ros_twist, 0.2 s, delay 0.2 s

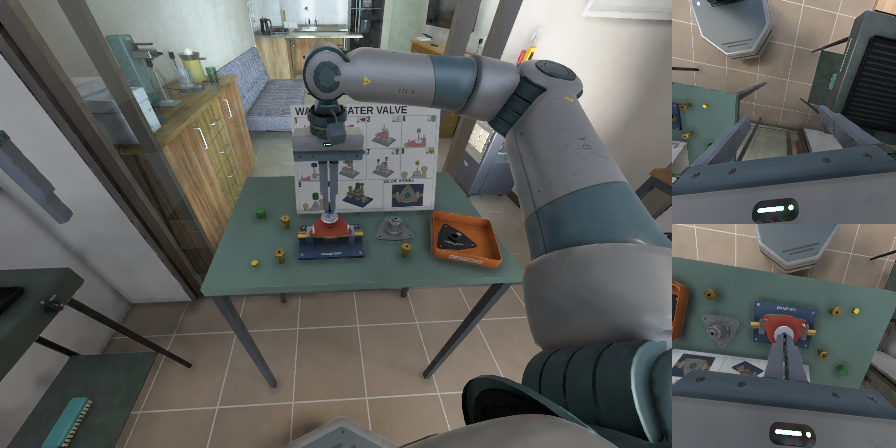R 542 -182 130, 0 0 -100, 34 94 0, 4. L 542 315 236, 0 0 -100, 0 100 0, 128. Camera 132 -31 467, 68 -28 -68, -38 -93 0

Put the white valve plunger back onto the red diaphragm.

right_twist: {linear: {x: 0.002, y: -0.006, z: -0.015}, angular: {x: 0.00, y: 0.00, z: 0.00}}
right_gripper: {position: 0.000}
left_twist: {linear: {x: 0.000, y: 0.000, z: 0.000}, angular: {x: 0.00, y: 0.00, z: 0.00}}
left_gripper: {position: 0.128}
